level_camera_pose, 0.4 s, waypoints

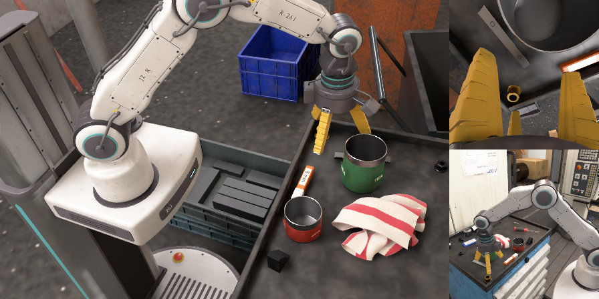R 165 631 679, 0 100 0, -60 0 -80, 101. Camera 1645, -9 69 72, 99 12 0
R541658420500600500440500420101

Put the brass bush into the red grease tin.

R541658423500600500421500438101
